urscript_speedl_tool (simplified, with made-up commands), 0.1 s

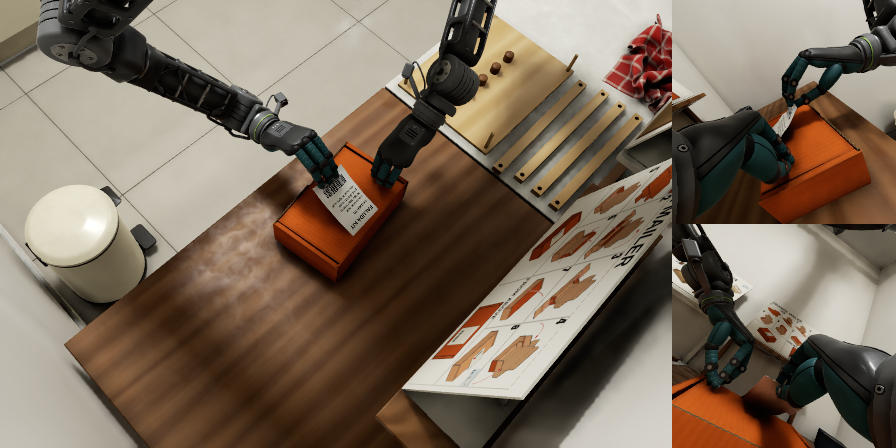R 36 947 554, 65 50 -58, 37 -87 -33, 0, tips 16 42 122, 21 54 125, 4 55 125, -12 51 122. L 136 992 587, -24 96 -14, 55 26 79, 0, tips 13 -43 122, 22 -51 126, 4 -50 124, -12 -51 121. Base. Camera 1079, 5 90 43, 100 -5 0

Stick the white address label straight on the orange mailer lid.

right: speedl(in_tool([0.001, -0.060, 0.004, 0.00, 0.00, 0.00]), a=5)
right: rq_move(255)
right: set_thumb([0.000, 0.000, 0.000])
right: set_index([0.000, 0.000, 0.000])
right: set_middle([0.000, 0.000, 0.000])
right: set_ring([0.000, 0.000, 0.000])
left: speedl(in_tool([0.000, 0.000, 0.000, 0.00, 0.00, 0.00]), a=5)
left: rq_move(255)
left: set_thumb([0.000, 0.000, 0.000])
left: set_index([0.000, 0.000, 0.000])
left: set_middle([0.000, 0.000, 0.000])
left: set_ring([0.000, 0.000, 0.000])
set_base([0.000, 0.000, 0.00])
